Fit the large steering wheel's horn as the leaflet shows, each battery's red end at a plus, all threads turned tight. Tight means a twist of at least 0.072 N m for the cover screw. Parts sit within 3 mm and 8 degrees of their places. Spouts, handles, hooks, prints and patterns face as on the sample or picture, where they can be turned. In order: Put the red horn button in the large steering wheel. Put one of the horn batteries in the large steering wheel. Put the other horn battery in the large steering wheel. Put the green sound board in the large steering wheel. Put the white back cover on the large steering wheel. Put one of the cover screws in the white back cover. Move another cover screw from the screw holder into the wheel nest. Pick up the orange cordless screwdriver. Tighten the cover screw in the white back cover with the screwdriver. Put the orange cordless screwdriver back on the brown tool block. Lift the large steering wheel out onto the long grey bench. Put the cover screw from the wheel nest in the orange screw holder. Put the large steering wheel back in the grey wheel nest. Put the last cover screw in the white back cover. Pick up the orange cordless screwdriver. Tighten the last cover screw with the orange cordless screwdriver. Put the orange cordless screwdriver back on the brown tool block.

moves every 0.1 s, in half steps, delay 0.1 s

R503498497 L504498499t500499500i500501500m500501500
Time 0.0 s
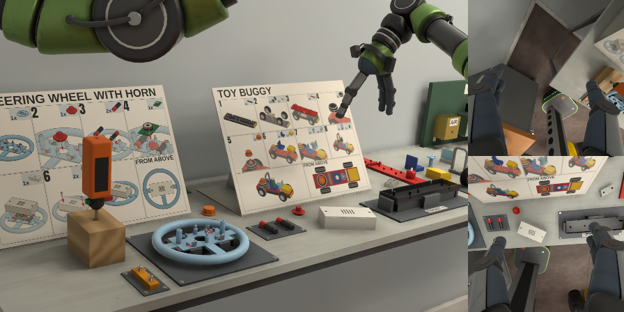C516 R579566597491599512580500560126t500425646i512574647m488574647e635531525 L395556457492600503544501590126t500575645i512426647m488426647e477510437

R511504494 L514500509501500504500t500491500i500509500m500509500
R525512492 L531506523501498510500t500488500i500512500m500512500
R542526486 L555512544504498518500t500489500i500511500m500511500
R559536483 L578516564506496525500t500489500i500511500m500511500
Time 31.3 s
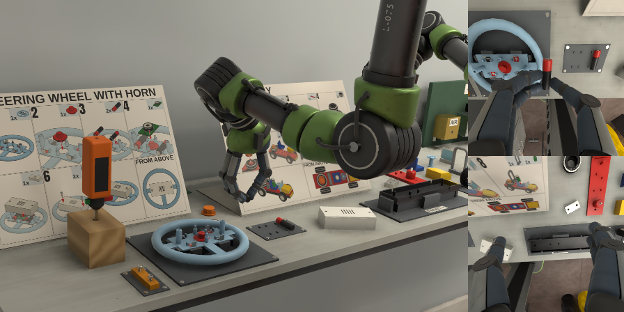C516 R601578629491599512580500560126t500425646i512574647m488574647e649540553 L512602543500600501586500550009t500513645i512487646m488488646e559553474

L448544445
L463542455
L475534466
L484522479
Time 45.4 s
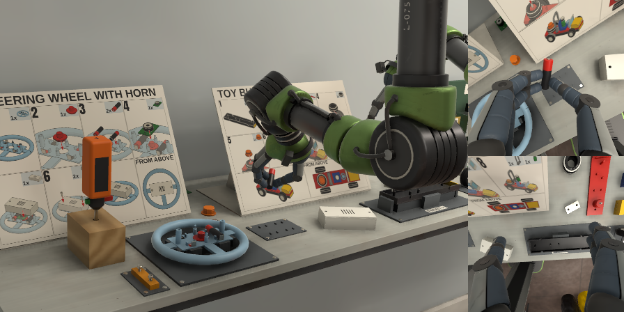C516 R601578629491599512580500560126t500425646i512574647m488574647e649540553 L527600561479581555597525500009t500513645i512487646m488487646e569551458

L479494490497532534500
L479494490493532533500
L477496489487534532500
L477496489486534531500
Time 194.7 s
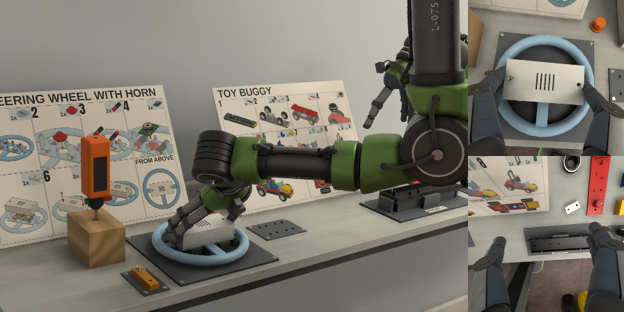C516 R601578629491599512580500560126t500425646i512574647m488574647e649540553 L494615529465581547581500559110t500562646i512435647m488435647e579551466

L501498499
L501500499
hold
hold
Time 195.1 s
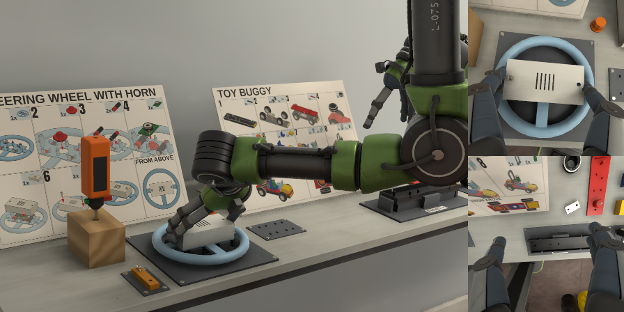C516 R601578629491599512580500560126t500425646i512574647m488574647e649540553 L494615529466581547581500559110t500562646i512435647m488435647e579551466

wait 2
L501500499t500480502i500518502m500521503
Lt500493501i500506501m500507501
Lt500501500i500499500m500499500
Lt500502500i500498500m500498500
Lt500503501i500497501m500497501
Lt500503501i500496501m500496501
Lt500506500i500496500m500496500
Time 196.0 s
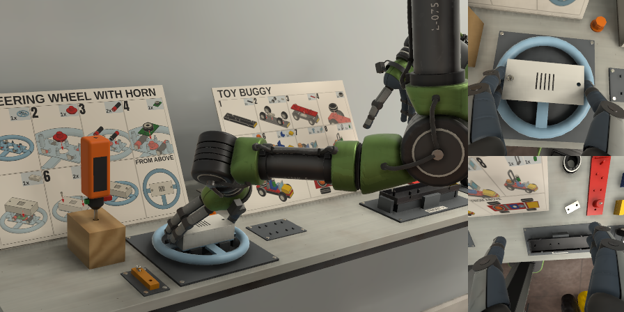C516 R601578629491599512580500560126t500425646i512574647m488574647e649540553 L494615529466581547581501559118t500566646i512432647m488431647e579551466

Li500499500m500497500
Li500501499
Lt500501500
Lm500503500
hold
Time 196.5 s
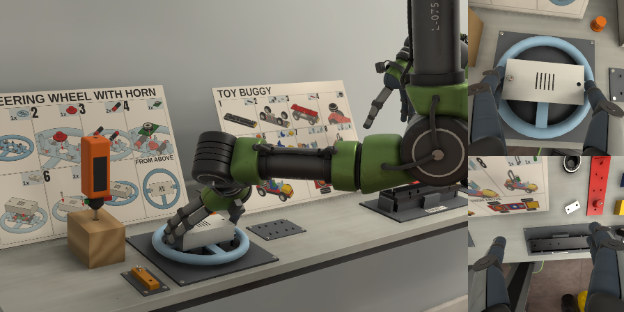C516 R601578629491599512580500560126t500425646i512574647m488574647e649540553 L494615529466581547581500559124t500571645i512431647m488429647e579551466

hold
Li500499500
Lt500501500i500498500m500499500
Lt500502500i500497500m500497500
Lt500503500i500497500m500496500
Lt500503500
Li500499500
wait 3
L500482497
L499464499
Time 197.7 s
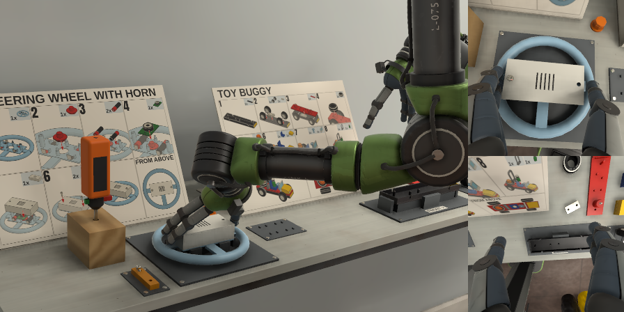C516 R601578629491599512580500560126t500425646i512574647m488574647e649540553 L494615529466581547581500559126t500575645i512426646m488426647e579551466

L493444499499502501500
L489434500497504503500t500495500i500504500m500504500
L483438500493510507500t500488500i500512500m500512500
L482448499489516511500t500488500i500512500
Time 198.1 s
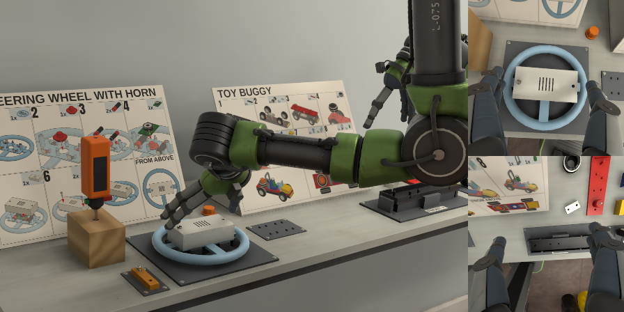C516 R601578629491599512580500560126t500425646i512574647m488574647e649540553 L493606529465582546582502558126t500573646i512429647m488428647e579551466

L482464493484524518500t500489500i500511500m500511500
L484474490480528523500t500489500i500511500m500511500
L486480486479530527500t500489500i500511500m500511500
L489480486477532528500t500489500i500511500m500511500
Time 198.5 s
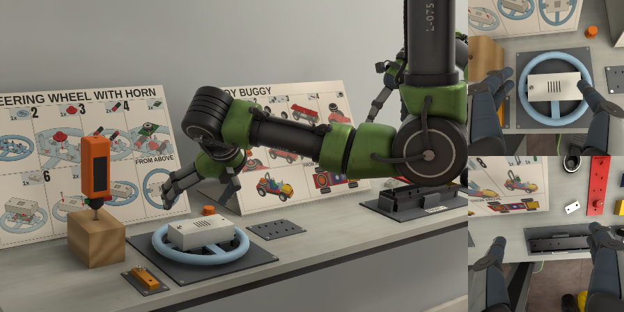C516 R601578629491599512580500560126t500425646i512574647m488574647e649540553 L490600528463582543588516545098t500558646i512444647m488443647e577551467

L489478486476532530500t500489500i500511500m500511500
L489478486476532530500t500489500i500511500m500511500
L489478486476530530500t500489500i500512500m500511500
L489480486476530530500t500488500i500512500m500511500
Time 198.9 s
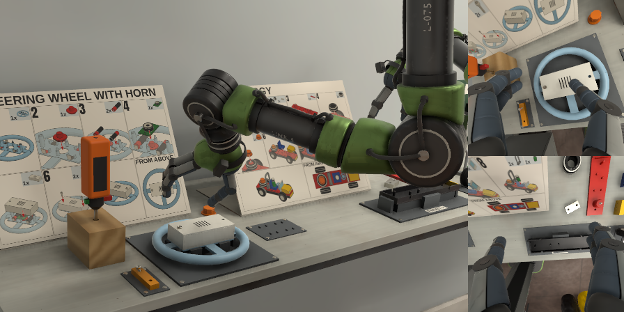C516 R601578629491599512580500560126t500425646i512574647m488574647e649540553 L487597526457581540590536525072t500545646i512456647m488456647e575551466

L489480486476528530500t500488500i500512500m500512500
L489482486476530530500t500488500i500512500m500512500
L487484484474530528500t500488500i500512500m500513500
L486486486474532525500t500487500i500513500m500513500
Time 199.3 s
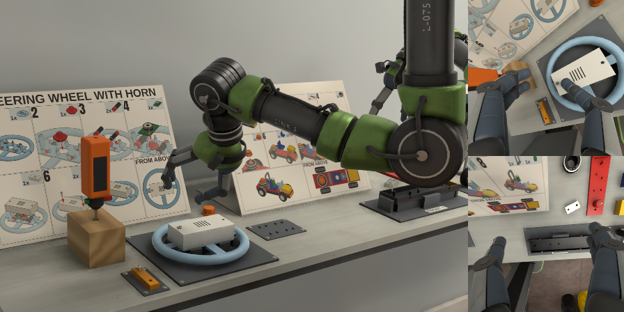C516 R601578629491599512580500560126t500425646i512574647m488574647e649540553 L485594524450578537586551506048t500533646i512468647m488467647e576551465

L486488486472532523500t500487500i500513500m500513500
L486492486472534520500t500495499i500504499m500504499
L486494486470534518500t500488496i500510497m500510497
L484496484470534518500t500496499i500503499m500503499
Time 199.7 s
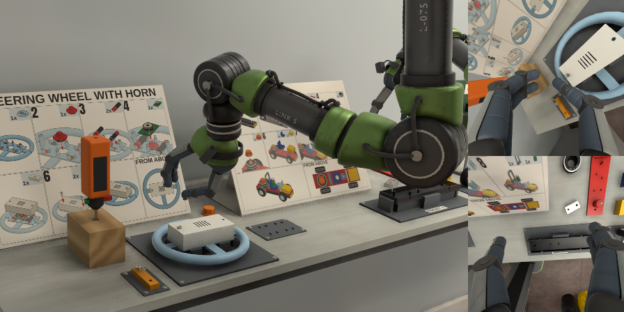C516 R601578629491599512580500560126t500425646i512574647m488574647e649540553 L483592522446577535575562478021t500519645i512482647m488481647e574551465

L484496484470534518500t500489496i500509497m500509497
L484498484470534518500t500503502i500499501m500500501
L484500484470534518500t500497499i500503499m500503499
L486502486470534518500t500506503i500497502m500497502
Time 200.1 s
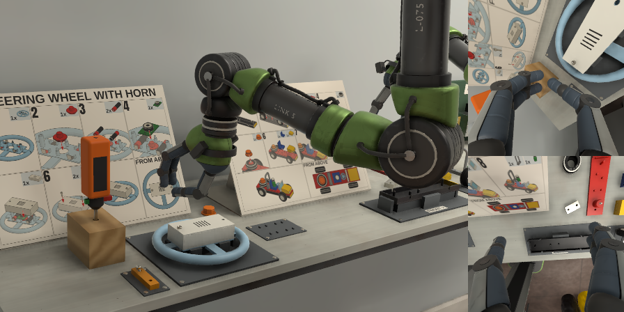C516 R601578629491599512580500560126t500425646i512574647m488574647e649540553 L480592519445577532561564453008t500512644i512487645m488487645e573552465

L486504483469536517500
L486506483470536515500
L486508483470534515500
L487510484470534515500
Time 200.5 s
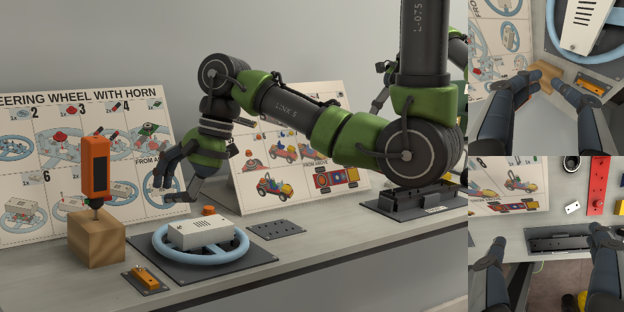C516 R601578629491599512580500560126t500425646i512574647m488574647e649540553 L477593517444577531543559432014t500516646i512485646m488485646e572552464

L487510484469534517500i500499500
L487512484469534517500
L487512484469534517500
L486514483470534515500
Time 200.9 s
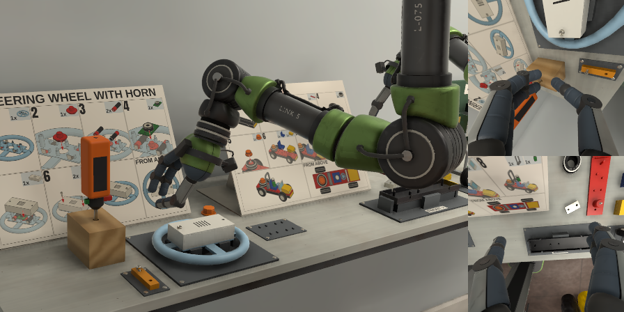C516 R601578629491599512580500560126t500425646i512574647m488574647e649540553 L475595514443577528523548415015t500517646i512485646m488484647e573552464

L486516483470536515500
L489518483469536514500
L489518483469536514500
L490516482469534514500
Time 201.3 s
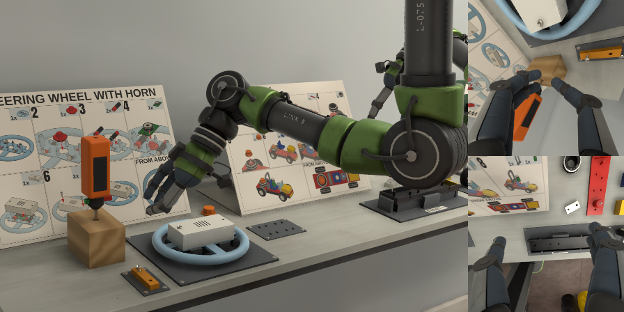C516 R601578629491599512580500560126t500425646i512574647m488574647e649540553 L472598512442577527500533406015t500517646i512484646m488484647e574551462

L489514483469534511500
L490510484469534508500
L492508483469534503500
L492504483470534496500
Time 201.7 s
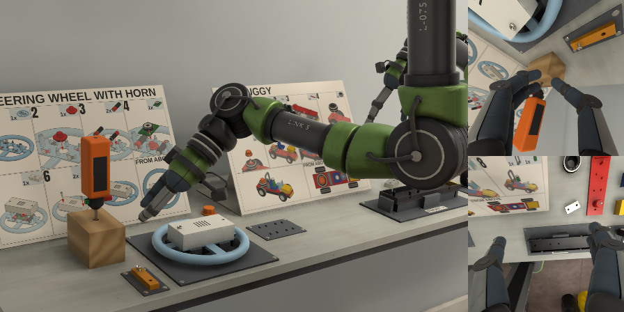C516 R601578629491599512580500560126t500425646i512574647m488574647e649540553 L470600509443578524479515403015t500517646i512484646m488484647e575551461

L492502483470532487500
L490500484472532480500
L490500484472532477500
L492500486475532474500
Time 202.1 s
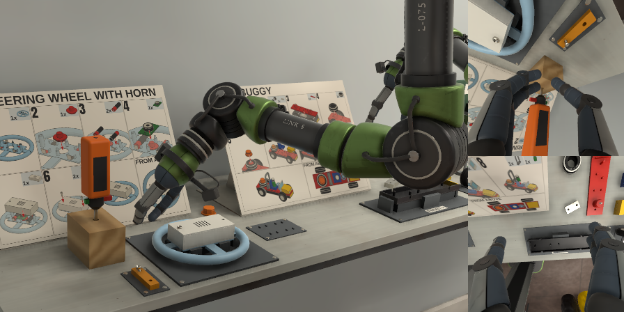C516 R601578629491599512580500560126t500425646i512574647m488574647e649540553 L469601507451585521463502407015t500517646i512484646m488484647e574551463

L493500484475534474500
L493498484476534473500
L494500483479534473500
L496500484480534472500
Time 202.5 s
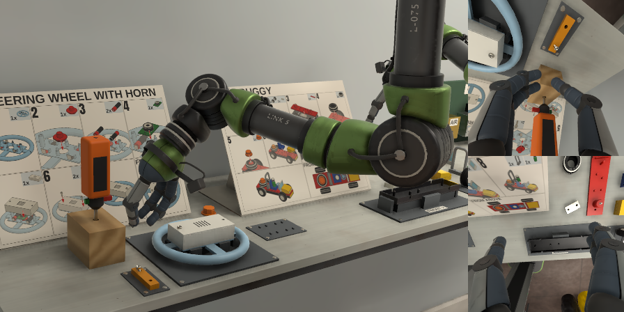C516 R601578629491599512580500560126t500425646i512574647m488574647e649540553 L468601504471594515443495418015t500517646i512484646m488484647e570552467

L496502484482534470500
L496502484483532469500
L496506484485532470500
L497512486487528473500
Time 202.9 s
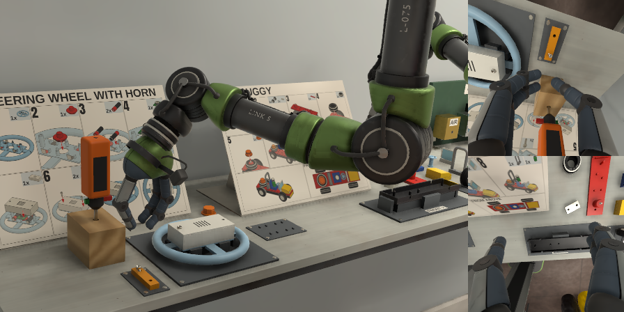C516 R601578629491599512580500560126t500425646i512574647m488574647e649540553 L467602502490599508428498431015t500517646i512484646m488484647e564553470

L500526489492522477500
L501538490494516483500
L503546492
L504544496
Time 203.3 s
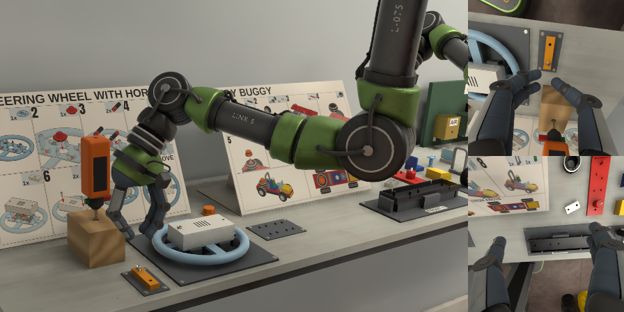C516 R601578629491599512580500560126t500425646i512574647m488574647e649540553 L467606500503600504420504440015t500517646i512484646m488484647e559553473

L504530499
hold
hold
L501500499
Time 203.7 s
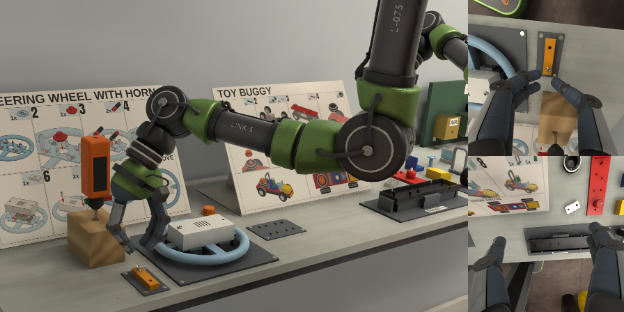C516 R601578629491599512580500560126t500425646i512574647m488574647e649540553 L468612499504600503419505441015t500517646i512484646m488484647e558553473

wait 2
L500510497
L499522496
L499534496
L499540496
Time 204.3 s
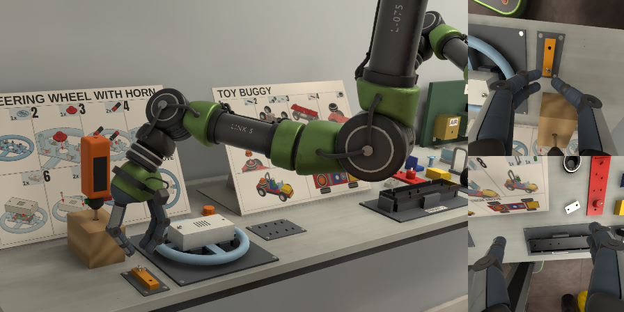C516 R601578629491599512580500560126t500425646i512574647m488574647e649540553 L468613499504600503419505441015t500517646i512484646m488484647e558553473

L500536497
L500528497
L501516499
hold
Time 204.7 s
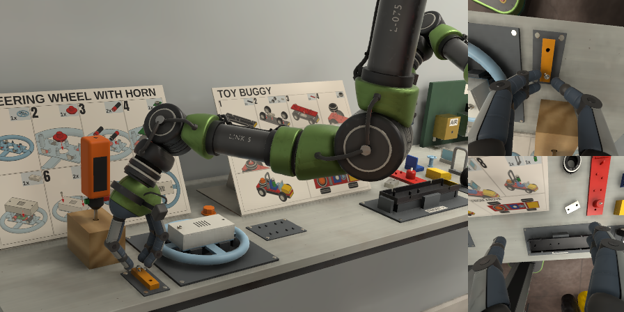C516 R601578629491599512580500560126t500425646i512574647m488574647e649540553 L467619499504600503419505441015t500517646i512484646m488484647e558553473

hold
hold
Lt500495500i500504500m500504500
Lt500494500i500505500m500505500
Lm500505500
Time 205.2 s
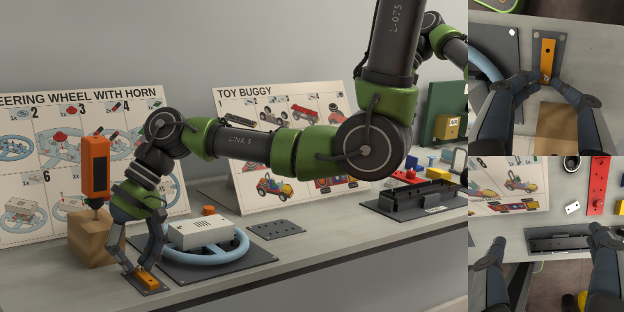C516 R601578629491599512580500560126t500425646i512574647m488574647e649540553 L467621499504600503419505441012t500515646i512486646m488486647e558553473

Lt500494500i500505500m500505500
Lt500494500i500499500m500501500
Lt500498499i500501499m500502499
Lt500497498i500503498m500504498
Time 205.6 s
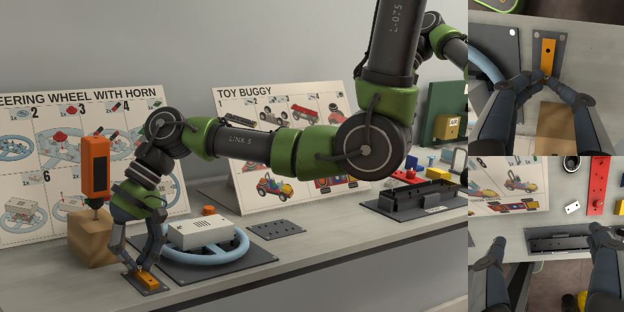C516 R601578629491599512580500560126t500425646i512574647m488574647e649540553 L467621499504600503419505441003t500509646i512488647m488488647e558553473

Lt500495497i500507498m500507497
Li500506498
Lm500506498
hold
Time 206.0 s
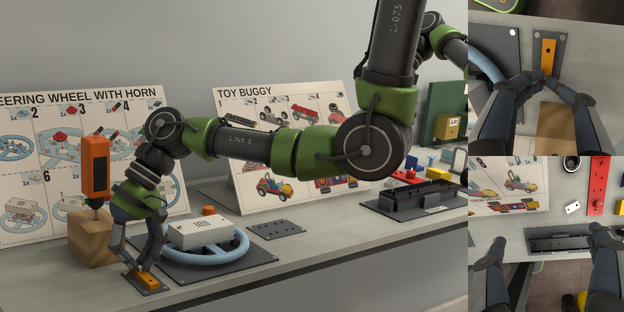C516 R601578629491599512580500560126t500425646i512574647m488574647e649540553 L467621499504600503419505441002t500508645i512489647m488489647e558553473

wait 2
L503500497
L504500499
L506500500t500496498
Lt500499499i500503499m500503499
Lt500503500i500499500m500499500
Lt500507500i500497500m500496500
Lt500507501i500496500
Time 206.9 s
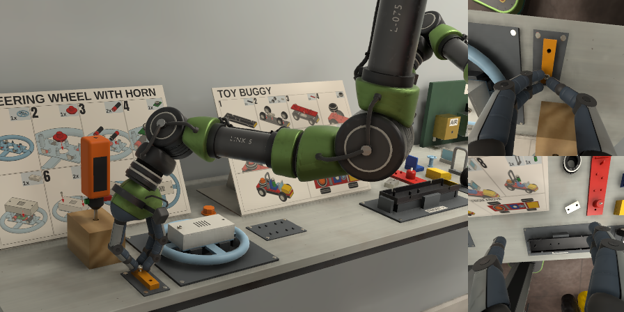C516 R601578629491599512580500560126t500425646i512574647m488574647e649540553 L468621499504600503419505441002t500509645i512489646m488490647e558553473

Lt500507501
hold
Lt500501500
Lt500499500
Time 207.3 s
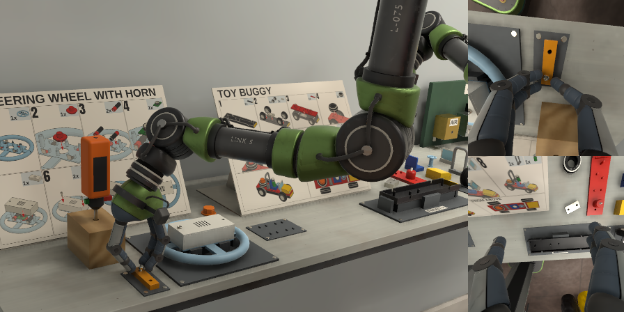C516 R601578629491599512580500560126t500425646i512574647m488574647e649540553 L468621499504600503419505441014t500516646i512486646m488486647e558553473

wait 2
L501496499
L501494499500498500500
L501494499500484500500t500501500
L500494497500466500500
L500496497500454500500
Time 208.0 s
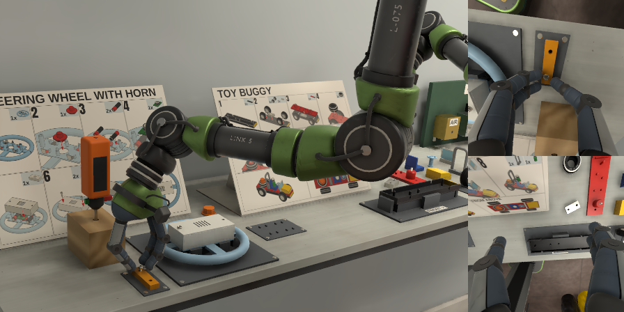C516 R601578629491599512580500560126t500425646i512574647m488574647e649540553 L468620499504600503422505437013t500516646i512485646m488486647e558553473

L499498496500448500500
L501500496500446500500
L501498496500446500500
L501498496500446500500
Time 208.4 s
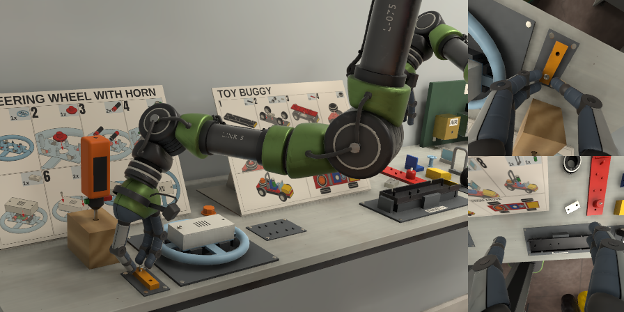C516 R601578629491599512580500560126t500425646i512574647m488574647e649540553 L468620499503600505444505417014t500516646i512485646m488486647e554553475

L500498494500446500500
L500498494500446500500
L501498496499448499500
L503498494499448499500
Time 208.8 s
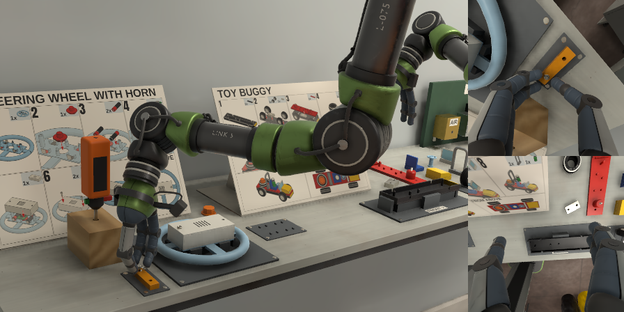C516 R601578629491599512580500560126t500425646i512574647m488574647e649540553 L468620498501600505473505404014t500516646i512485646m488486647e550552477

L501498496500450500500
L501500496500464500500
L503502497
hold
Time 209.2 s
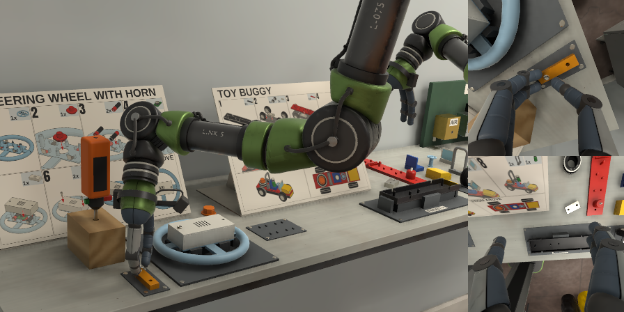C516 R601578629491599512580500560126t500425646i512574647m488574647e649540553 L468620498500600505498505400014t500516646i512485646m488486647e547552478

hold
hold
L500500500
L500502500
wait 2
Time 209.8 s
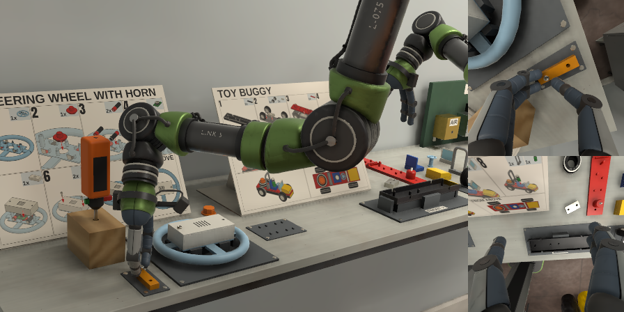C516 R601578629491599512580500560126t500425646i512574647m488574647e649540553 L468621498500600505499505400014t500516646i512485646m488486647e546552478

hold
hold
hold
Lt500499500
hold
hold
L503498500
L504496499
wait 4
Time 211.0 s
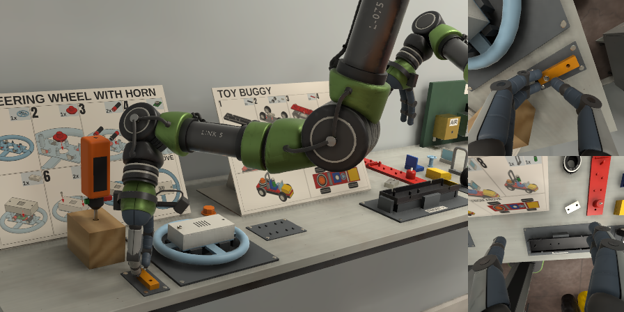C516 R601578629491599512580500560126t500425646i512574647m488574647e649540553 L468621498500600505499505400014t500516646i512485646m488486647e546552478

hold
L503498500
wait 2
L503496500
L501494499500502500500
L503492500501514504500
L503494500503526508500t500499499
L504496501501536513500
L504498501503540514500
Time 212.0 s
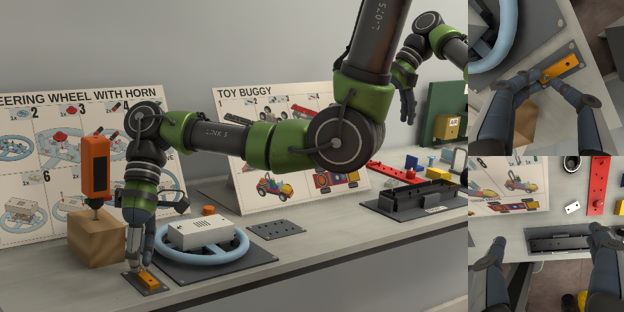C516 R601578629491599512580500560126t500425646i512574647m488574647e649540553 L468620498498600506490506401013t500516645i512485646m488486647e548552478

L504498501503542514500t500501500
L504498499503542514500
L504498499503542514500
L504498499503542514500
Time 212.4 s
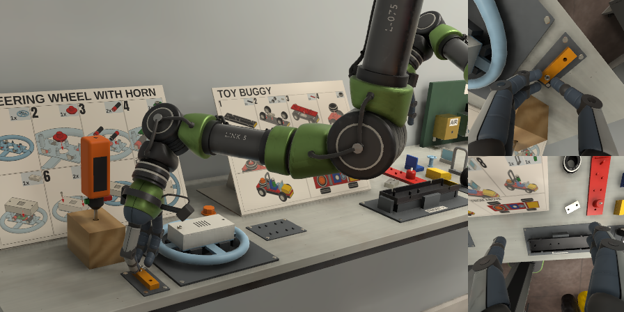C516 R601578629491599512580500560126t500425646i512574647m488574647e649540553 L468620498493599508469505405013t500516645i512485646m488486647e556553474

L504498499503542514500
L504498499503540514500
L503500500501528510500
L503502500503516506500
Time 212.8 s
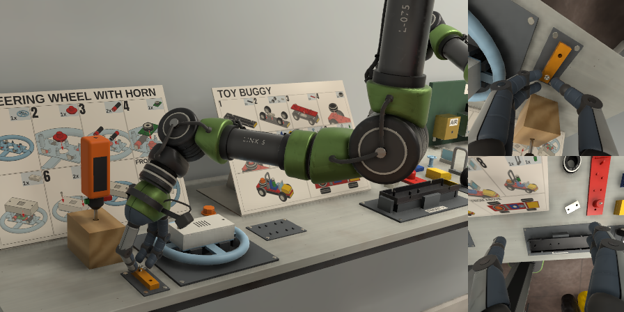C516 R601578629491599512580500560126t500425646i512574647m488574647e649540553 L468620498487598512444503417014t500516645i512485646m488486647e563553471

L501504499
hold
L501502499500500500500
hold
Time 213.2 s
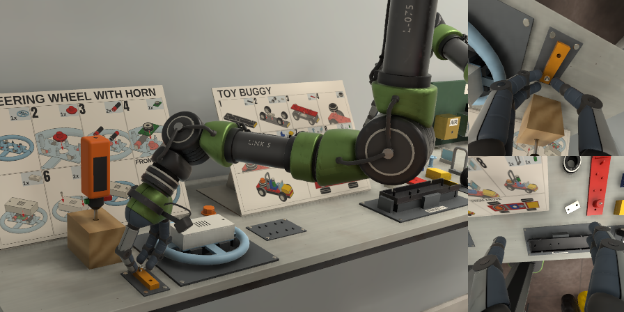C516 R601578629491599512580500560126t500425646i512574647m488574647e649540553 L468620499486598514441503420014t500516645i512485646m488486647e565553470

hold
L500500497
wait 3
L500498500
hold
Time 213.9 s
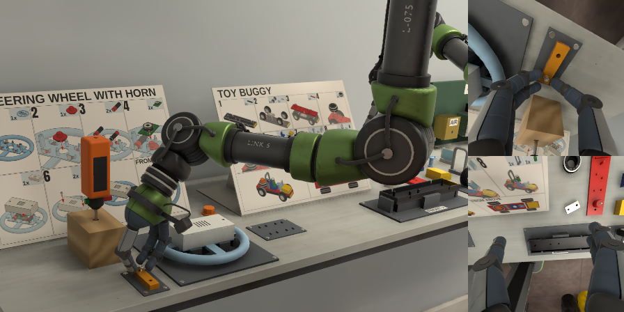C516 R601578629491599512580500560126t500425646i512574647m488574647e649540553 L468621498486598514441503419014t500516645i512485646m488486647e565553470

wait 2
Lt500497500i500504500m500505500
Lt500496500
Li500504500m500505500
Lt500496500i500505500m500506499
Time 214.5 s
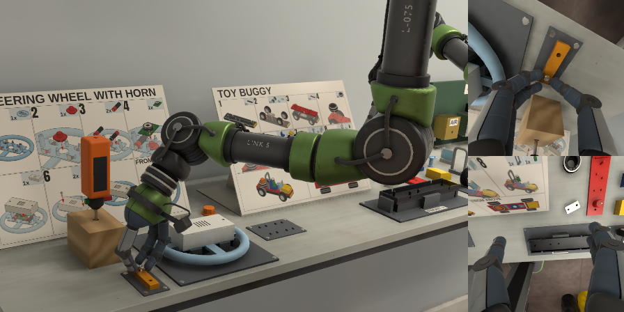C516 R601578629491599512580500560126t500425646i512574647m488574647e649540553 L468621499486598513441503419009t500514645i512488646m488488647e565553470

Lt500496500m500506499
Lt500496500i500505500m500505500
Lt500500499i500501499m500499500
Lt500498498i500504498m500501499
